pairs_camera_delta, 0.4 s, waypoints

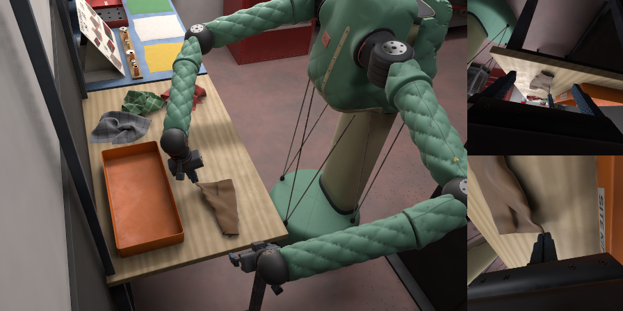R -141 84 1462, 24 61 76, -94 33 4, 2. L 52 289 1218, -24 5 97, -95 18 -25, 110. Base. Camera 2011, 5 -69 -72

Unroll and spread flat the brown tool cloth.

R: position x=+6 y=-9 z=-4 rotation rx=-3.3 ry=-0.5 rz=+1.1 grip=-2 | L: position x=-8 y=-19 z=+18 rotation rx=-2.9 ry=+0.6 rz=+0.1 grip=-67 | base forward=+0 left=+0 turn_left=+0.0
